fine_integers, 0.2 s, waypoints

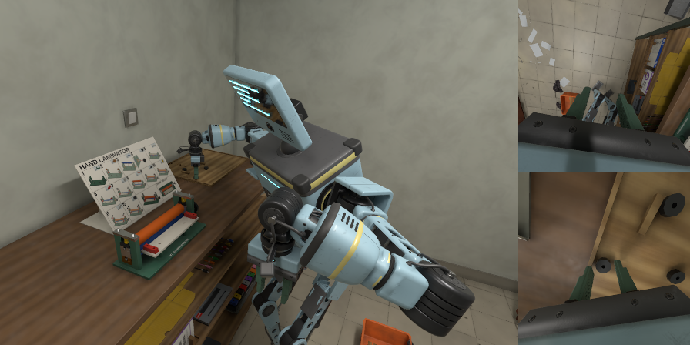R 201 -689 36, 0 0 -100, -35 -94 0, 38. L 380 338 221, 0 0 -100, 51 -86 0, 48. Base. Camera 672 726 719, -48 -78 -41, -86 50 5
20120,-68950,3605,30890,-5601,-2,3823,37979,33779,22099,30294,8284,12,4816,0,0,0

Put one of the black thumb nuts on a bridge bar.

20126,-68970,2623,30874,-5615,16,3823,37967,33776,22063,30295,8285,6,4816,0,-1,1
